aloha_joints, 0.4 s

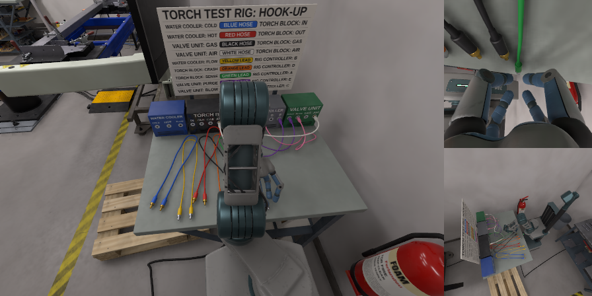R joints -34 39 22 129 42 64 78, 312 -41 54, -66 -24 -71, -24 -84 49, 33, tips 0 -26 157, 26 0 157, 0 26 157, -26 0 157. Torso joints 578. Base. Head -6 49. Camera 18 156 688, 66 -7 -75, -10 -100 0
[-0.596, 0.678, 0.386, 2.260, 0.725, 1.120, 1.369, 0.21, 0.000, -0.026, 0.157, 0.026, 0.000, 0.157, 0.000, 0.026, 0.157, -0.026, 0.000, 0.157, 0.578, 0.000, 0.000, 0.000, -0.100, 0.849]

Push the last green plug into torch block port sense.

[-0.600, 0.673, 0.509, 2.211, 0.678, 1.082, 1.431, 0.21, 0.000, -0.026, 0.157, 0.026, 0.000, 0.157, 0.000, 0.026, 0.158, -0.026, 0.000, 0.157, 0.578, 0.000, 0.000, 0.000, -0.101, 0.849]
